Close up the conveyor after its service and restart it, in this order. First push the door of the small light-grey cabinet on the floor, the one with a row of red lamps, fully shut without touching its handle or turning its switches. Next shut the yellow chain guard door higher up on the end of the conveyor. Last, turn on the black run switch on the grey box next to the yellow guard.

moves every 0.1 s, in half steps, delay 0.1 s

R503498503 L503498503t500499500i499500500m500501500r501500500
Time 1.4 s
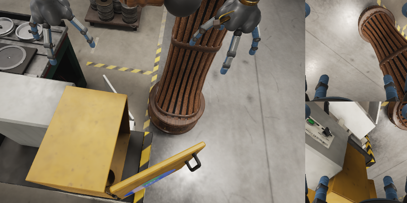C561 R424641393500600500599500487195t500390679i609500679m500609679r391500679e527578378 L573626379500600500401500513195t500610679i610500679m500390679r390500679e676562366

R504504507498502500500t500506500i494500500m500494500r506500500 L504500499t500494500i494500500m500506500r506500500
R507514512498504500500t500512500i489500500m500489500r511500500 L506502491501498502500t500488500i488500500m500512500r512500500
R512532519495508497500t500511500i489500500m500489500r511500500 L511506480503494505500t500489500i488500500m500512500r512500500
R518550527491512496500t500509500i489500500m500489500r511500500 L515510464504492507500t500491500i489500500m500511500r511500500
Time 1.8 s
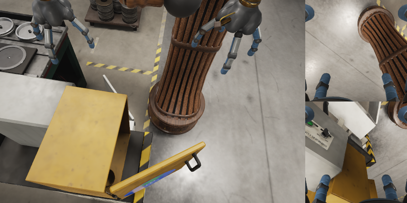C561 R425645395501600498599498483178t500401679i599500679m500599679r401500679e527579378 L574626377499600501401498511178t500599679i599500679m500401679r401500679e679563366

R522566538489516495500t500506500i489500500m500489500r511500500 L518514453506490510500t500494500i489500500m500511500r511500500
R524578545489518495500t500505500i489500500m500489500r511500500 L520514443507488512500t500495500i489500500m500511500r511500500
R525584551487518495500t500505500i489500500m500489500r511500500 L519514439507488512500t500495500i489500500m500511500r511500500
R524586553487518493500t500507500i489500500m500489500r511500500 L519516439507486512500t500493500i489500500m500511500r511500500
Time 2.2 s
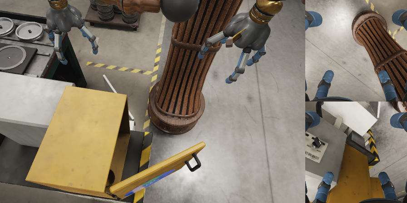C561 R430662403505599488595492471158t500408679i586500679m500587679r413500679e524584378 L577630364490599507401490503158t500591679i586500679m500414679r414500679e687570368

R522584555487518493500t500508500i489500500m500489500r511500500e479540503 L517516440507486512500t500492500i489500500m500511500r511500500
R522584555489518495500t500508500i489500500m500489500r511500500 L513514439507486512500t500491500i488500500m500512500r512500500
R519584556489518495500t500508500i489500500m500489500r511500500 L513514439507486512500t500491500i488500500m500512500r512500500
R519584556489518495500t500509500i489500500m500489500r511500500 L513514439507486512500t500491500i488500500m500512500r512500500
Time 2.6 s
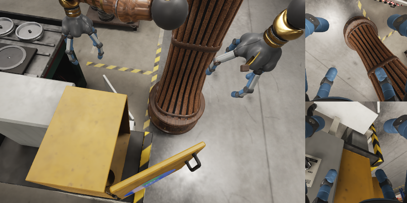C561 R434682414507597478590484459136t500418679i573500679m500573679r426500679e517593379 L580633351480597512402481491134t500581679i572500679m500428679r428500679e694578369

R521584559489516495500t500509500i488500500m500488500r512500500 L509512436507486512500t500491500i488500500m500512500r512500500
R521582559489516495500t500509500i488500500m500488500r512500500 L507510438507484514500t500491500i488500500m500512500r512500500
R519582558489516495500t500509500i488500500m500488500r512500500 L505510437507484514500t500490500i488500500m500512500r512500500
R519582558489516495500t500511500i487500500m500487500r513500500 L505512437507484512500t500488500i488500500m500512500r512500500
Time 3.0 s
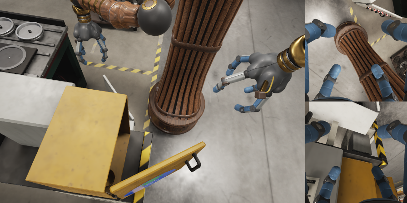C561 R438700426508595469584477450111t500429679i560500679m500560679r440500679e506602383 L581636336469594515406473479108t500570679i558500679m500442679r442500679e696585370

R520582560489516495500t500512500i487500500m500487500r513500500e452558528 L502512439507484512500t500488500i487500500m500513500r512500500
R518582560489514495500t500512500i487500500m500487500r513500500 L499510438507484512500t500488500i487500500m500513500r513500500
R520582560491514496500t500513500i487500500m500487500r513500500 L497508437507484512500t500487500i487500500m500513500r513500500
R520580560491516496500t500513500i487500500m500487500r513500500 L495508437507484512500t500487500i487500500m500513500r513500500
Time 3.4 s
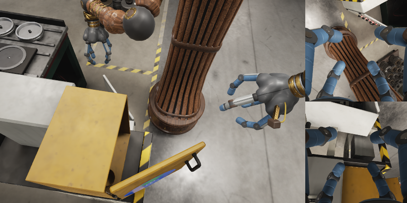C561 R442717437507592461577470444084t500442679i546500679m500546679r453500679e497612388 L580638323460590517411467467082t500556679i545500679m500455679r454500679e695589370

R520580560489516495500t500513499i487500499m500487499r513500499 L492508438507484514500t500487500i488500500m500512500r512500500
R522582561488514497500t500513499i493500499m500493499r507500499 L490508438507482514500t500487500i494500500m500506500r506500500
R522582561488514497500t500513500i495500500m500495500r505500500 L487508441507482512500t500487499i496500499m500504499r505500499
R522580561489514495500t500511500i498500500m500498500r502500500e464566557 L485510441507482512500t500496498i492500497m500508497r508500497
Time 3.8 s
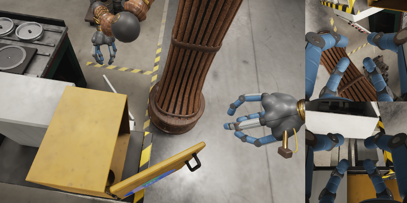C561 R447738451505587451568461438053t500461679i534500679m500534679r466500679e482629403 L577640307448584518421461452051t500537679i533500679m500467679r466500679e688595368

R524580561491514496500t500506497i486500495m500486495r514500495 L484510440507482512500t500489495i479500491m500521491r521500491
R527580560490514498500t500502500i499500500m500499500r501500500 L484512440505480512500t500497500i500500501m500500501r500500501
R527580558488514497500t500505498i493500497m500493497r507500497 L483512442505480512500t500493498i494500497m500506497r506500497
R529580558489514495500t500512496i487500494m500487494r513500494 L485514443505482512500t500504503i511500505m500489505r489500505
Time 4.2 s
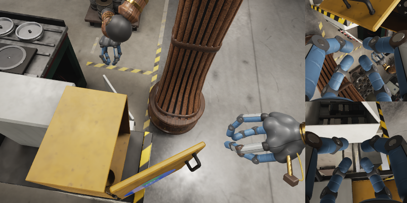C561 R452756464503582443560454435040t500468678i527500677m500527677r472500677e474645419 L572643293439578515432458439035t500530677i525500676m500475676r475500676e679598366

R529580558489516495500t500501501i504500501m500504501r496500501 L483516444505482514500t500502501i504500501m500496501r496500501
R530582555488516497500i508500503m500508503r492500503e493564581 L485520445505480512500t500502502i508500503m500492503r492500503
R531576551490514498500e498558576 L488522448504482509500
R530564546490512498500t500497501e481536578 L492520455502484509500
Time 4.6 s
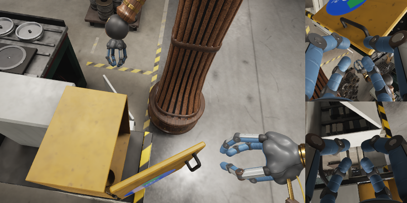C561 R457772474499577437552446434039t500470678i528500677m500528677r472500677e471656434 L569647282432572511443457430042t500532678i530500678m500470678r470500678e672601365

R523548534492510498500m500502501r498500501e474518564 L495516468500486508500
R515532522496506499500e489512538 L496508481501490506500
R509516513500504500500 L500504492
R505504505 L503500497
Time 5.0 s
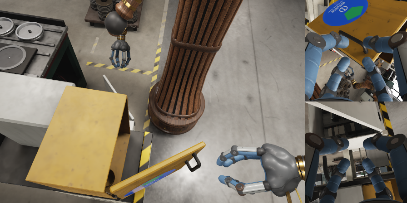C561 R461782480496574433547442434044t500468679i531500678m500532679r468500679e468663449 L567650274427568506451455425044t500532679i532500679m500468679r468500679e665603364

hold
hold
hold
R501498502
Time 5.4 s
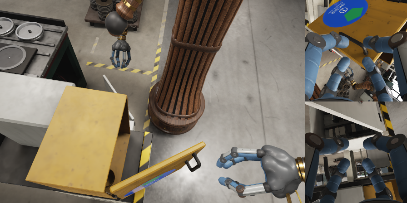C561 R461782480496574433547442433044t500468679i531500678m500532679r468500679e468663449 L567650274427568506451455425044t500532679i532500679m500468679r468500679e665603364

hold
R501498504 L506496508
R503498505 L506494508
hold
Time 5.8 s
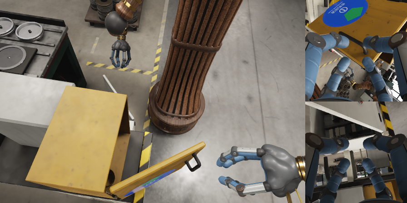C561 R461782481496574433547442433044t500468679i531500678m500532679r468500679e468663449 L567650275427568506451455425044t500532679i532500679m500468679r468500679e666603364

L505498505
hold
hold
L503498503
R501506502e501506496 L503506503e484508498
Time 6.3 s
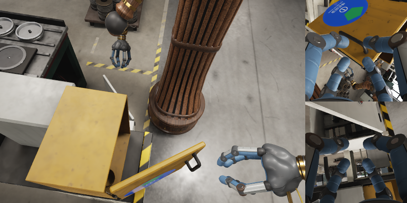C561 R461782481496574433547442433044t500468679i531500678m500532679r468500679e468663449 L567650275427568506451455425044t500532679i532500679m500468679r468500679e666603364

R501516502e501516496 L503516503e484520498
R502526500e499526496 L503526505e486528499
R502534500e499534496 L503532503e486532499
R502542500e500540498 L503542503e486540499
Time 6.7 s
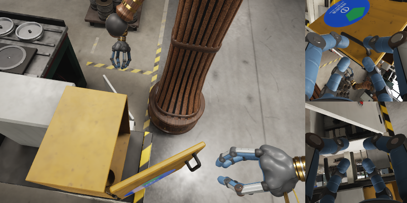C561 R461787481496574433547442433044t500468679i531500678m500532679r468500679e468669449 L567655275427568506451455425044t500532679i532500679m500468679r468500679e666609364

R501548502e502544500 L503550503e486544499
R501546502e502544500 L503548505e486542499
R501540502e500540498 L503540505e488540499
R501538502e499538496 L505534503e488538499
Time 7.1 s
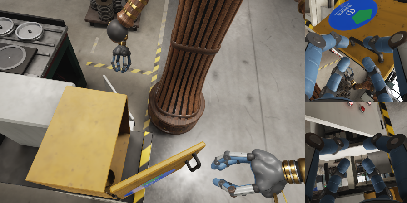C561 R461797481496574433547442433044t500468679i531500678m500532679r468500679e468679450 L567665275427568506451455425044t500532679i532500679m500468679r468500679e666619365

R503540503e499540496 L505536503e486538499
R504540501e501540496 L503540503e486538499
R502538500e501538496 L501538502e486538499
R502538500e501538496 L503538503e486538499
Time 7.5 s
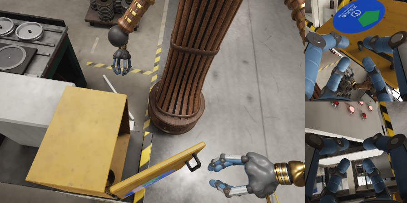C561 R461806481496574433547442433044t500468679i531500678m500532679r468500679e468688450 L567674275427568506451455425044t500532679i532500679m500468679r468500679e665628365

R501538502e499538496 L503538505e488536499
R501540502e499540496 L503538505e488538499
R501538502e499540496 L503536503e488538499
R502538500e499538496 L503538503e486540499
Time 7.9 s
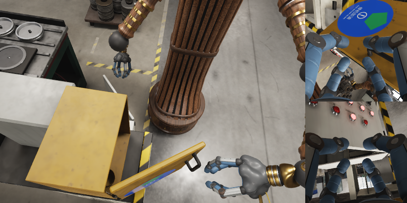C561 R461815481496574433547442433044t500468679i531500678m500532679r468500679e468697450 L567683275427568506451455425044t500532679i532500679m500468679r468500679e666637365

R502538500e501538496 L503538503e486540499
R501536502e501538496 L503536505e488538499
R501536502e499538496 L503536505e488536497
R502540500e499540496 L503538503e488538497
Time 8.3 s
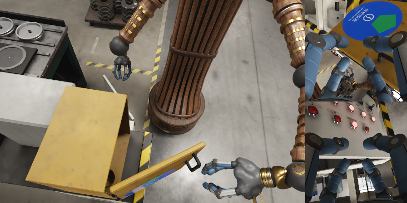C561 R461824481496574433547442433044t500468679i531500678m500532679r468500679e468705450 L567692275427568506451455425044t500532679i532500679m500468679r468500679e665646365

R502540500e501542496 L503540503e488540499
R500540500e501540496 L503540503e486540499
R501540502e500538498 L503538503e488538499
R501538502e499538498 L503536505e488538499
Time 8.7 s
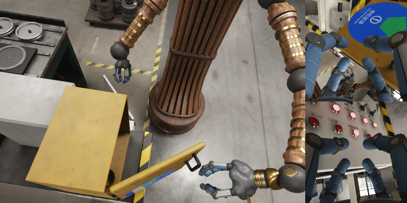C561 R461833481496574433547442433044t500468679i531500678m500532679r468500679e468715450 L567701275427568506451455425044t500532679i532500679m500468679r468500679e665655365

R501534502e499536494 L503534505e488536497
R502526500e498534491 L503528503e488532497
R502518500e498526491 L503518503e488524497
R502508500e499512494 L503508503
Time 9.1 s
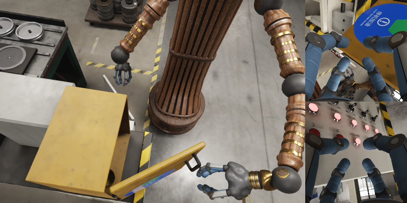C561 R461840481496574433547442433044t500468679i531500678m500532679r468500679e468722449 L567708275427568506451455425044t500532679i532500679m500468679r468500679e666662364

hold
hold
hold
hold
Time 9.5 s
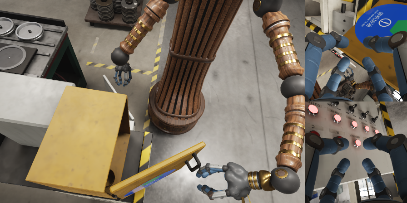C561 R461841481496574433547442433044t500468679i531500678m500532679r468500679e468722449 L567709275427568506451455425044t500532679i532500679m500468679r468500679e666663364

R500500500
R493502496
R486502490
R479500485
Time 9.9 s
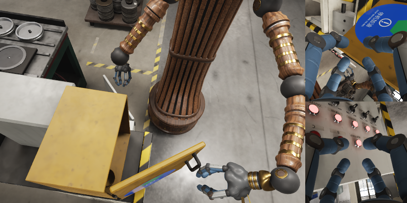C561 R460841480496574433547442433044t500468679i531500678m500532679r468500679e468722449 L567709275427568506451455425044t500532679i532500679m500468679r468500679e666663364

R472500481
R464500477
R460500472
R449498465498500500500
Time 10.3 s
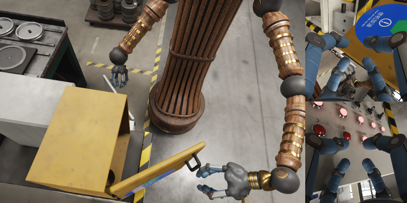C561 R453842475496574433547442433044t500468679i531500678m500532679r468500679e466720447 L567709275427568506451455425044t500532679i532500679m500468679r468500679e666663364

R436498458
R428496448498498501500
R426496441498498501500r497499501
R429494436498500501500r496500501
